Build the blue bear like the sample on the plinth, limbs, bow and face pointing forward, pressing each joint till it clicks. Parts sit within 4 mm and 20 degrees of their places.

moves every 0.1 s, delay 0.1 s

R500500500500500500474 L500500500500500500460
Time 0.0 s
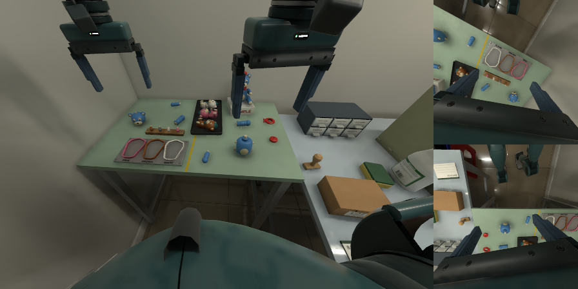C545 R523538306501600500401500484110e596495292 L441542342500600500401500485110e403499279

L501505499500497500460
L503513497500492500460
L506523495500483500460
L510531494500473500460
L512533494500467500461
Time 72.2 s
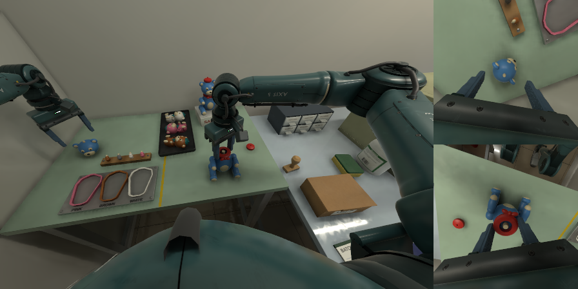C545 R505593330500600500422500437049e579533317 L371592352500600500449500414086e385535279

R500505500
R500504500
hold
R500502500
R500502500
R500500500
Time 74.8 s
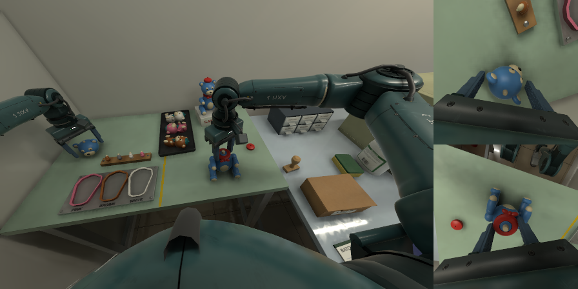C545 R505595330500600500422500437052e579534317 L371609353500600500449500414083e387543280

L500500500500500500460
L500500500500500500460
L500500500500500500490
R500495500 L500495500500500500490
R500487500 L500486500500500500490
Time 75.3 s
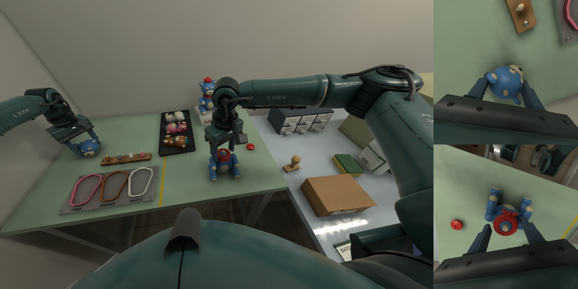C545 R505595330500600500422500437063e579533317 L371609353500600500449500414063e387542280

R506478505500502500500 L504472500
R518471514500505500500 L511457499500501500500
R531479524500508500500 L526454496500502500500
R541496533500510500500 L544464493500503500500
R546511538500512500500 L557478491500504500500
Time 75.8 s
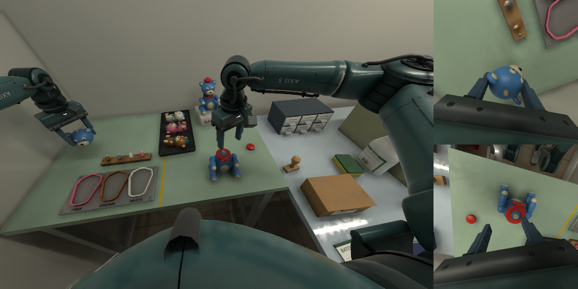C545 R512584336500600500418500443063e585529314 L377592352500600500448500415063e384535277

R547518539500513500500 L562487491499504499500
R541521534501511500500 L563491491499504499500e503490501
R532524526501508499500 L564493491500504499500
R522523517500505499500 L565493490500504500500
R509518508 L563493490499504500500
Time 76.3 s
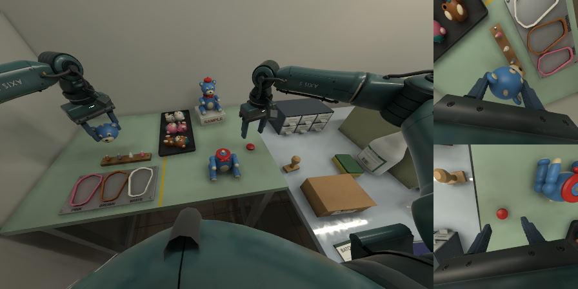C545 R534594354500600500408500461063e595535309 L409584346500600500442500419063e384529275

R502512502 L564493490499505499500
L563492491500505499500
L564492491500505499500
L564492490500505500500e529489521
Re501496499 L563492490500504500500
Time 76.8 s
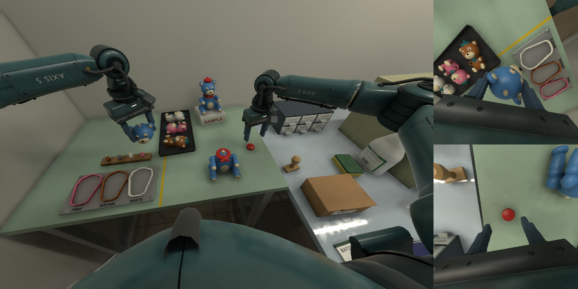C545 R537599356500600500407500462063e596537309 L444580341500600500435500424063e394526285

R500500500 L563492490500504499500
L564492491500504499500
L564493491500504500500
L563493491500504500500
L562494491500504499500
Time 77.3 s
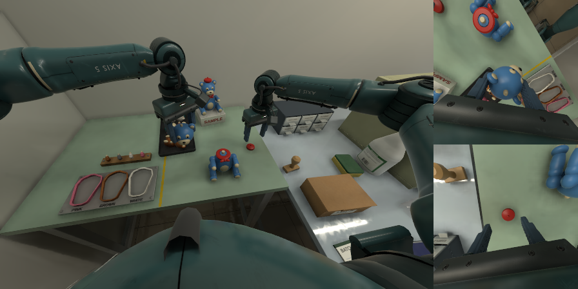C545 R537599356500600500408500462063e596537309 L481576334499600499428499430063e419521297

L556500491500503499500
L545510492
L529516495500501500500
L512516499
L503511500
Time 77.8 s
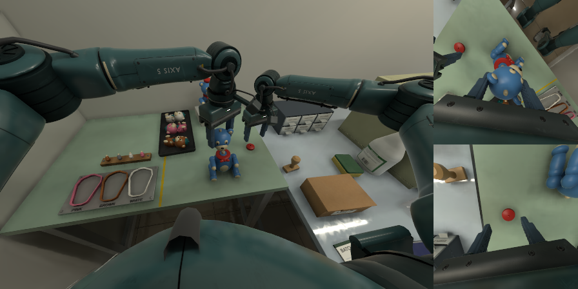C545 R537599356500600500407500462063e596537309 L504579330499600499426499433063e435522301

L499505500
L499501500
hold
hold
hold
L502503501
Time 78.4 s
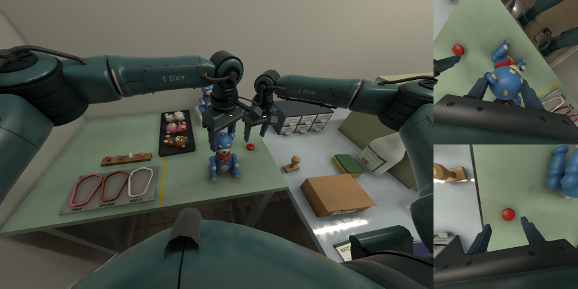C545 R537599356500600500408500462063e596537309 L505582330500600499426499433063e436524301

L504506502
L504508501500501500500
L502509501
L501508500
L500506500
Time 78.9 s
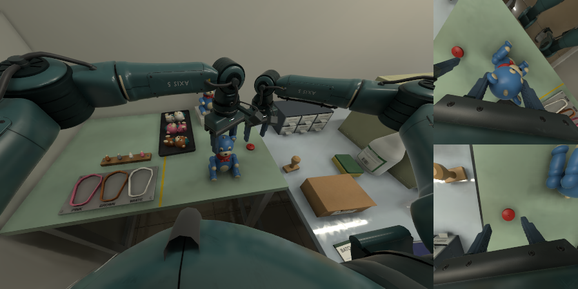C545 R537599356500600500407500462063e596537309 L506585331500600499425499434063e437526302

L500506500
L500506500
L500508500
L500510500
L500511500
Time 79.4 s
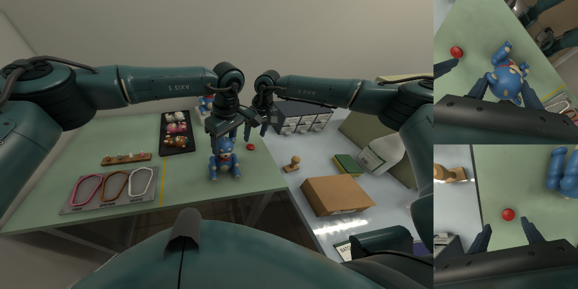C545 R537599356500600500407500462063e596537310 L506587331500600500425500434063e437527302

L500513500
L500516500
L500517500
L500516500
L500519500
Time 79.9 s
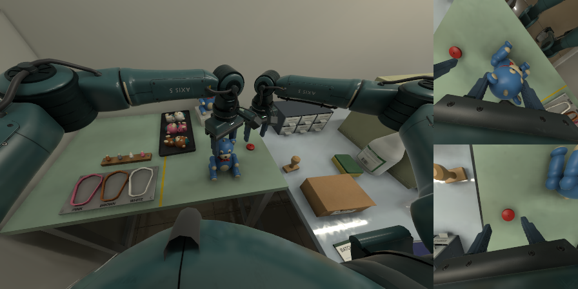C545 R537599356500600500407500462063e596537310 L507588331500600500425500434063e437528303

hold
L500518500
L500510500
L500503500
L500501500
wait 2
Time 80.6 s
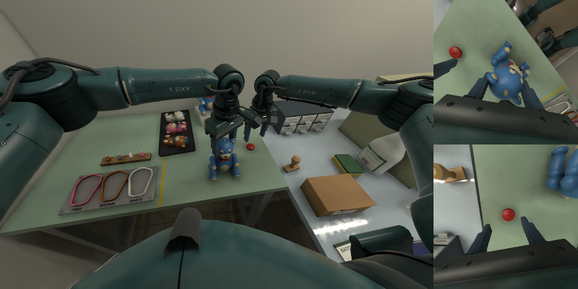C545 R537599356500600500408500462063e596537309 L506588331500600499425499434063e437528302

hold
R497509499500500500492
R495519498
R495527498
R498529499
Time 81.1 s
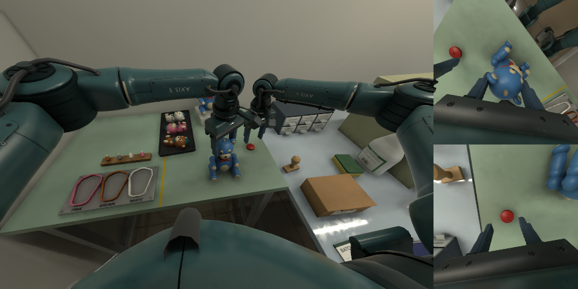C545 R536603356500600500408500462055e595538310 L506588331500600499425500434063e437528302

R499523500
R500514500
R500507500
hold
hold
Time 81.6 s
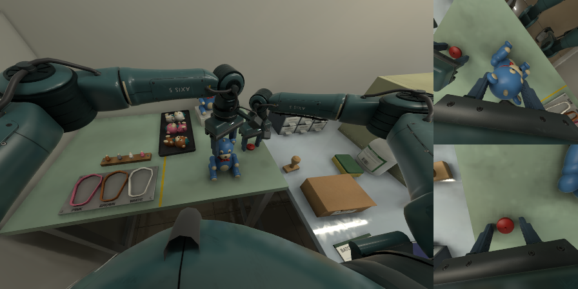C545 R535613355500600500407500462055e594543310 L506588331500600499425500434063e437528302

hold
R500500500500500500460 L500501499499500500514
R500500500500500500460
R500500500500500500460 L500501500
R500499500500500500460
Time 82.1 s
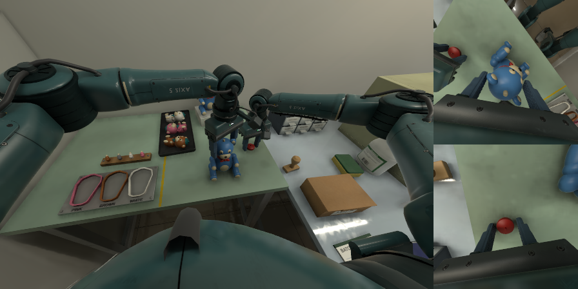C545 R535613355500600500408500462041e594543310 L506588331500600499425499434077e437528302

R500500500500500500463
R500500500
R500495500 L500495500
R500486500 L500487500
R499471499500505500500 L499474501e500484497
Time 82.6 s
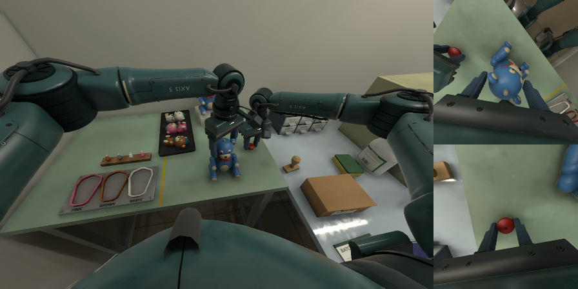C545 R535610355500600500408500462035e594542310 L506586331500600499425499434077e437527302

R497454497500513500500 L497458500e499476495
R493444494500522500500 L485455497
R488442490500531500500 L466464493
R483443486500536500500e494472500 L449476491
R481448484500537500500 L442485489
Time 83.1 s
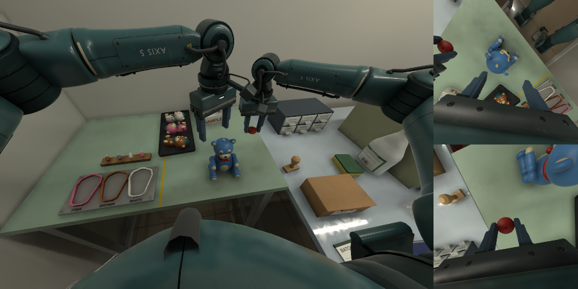C545 R530582351500600501400500506035e594529310 L493567329500600499425499434077e425516298

R479453481500537501500 L441491488500500500500
R475456479500538501500 L440493488
R469467474499537500500 L441494488500500500500e450499472
R461483467499536500500 L442494488
R462502467500532501500 L446494489
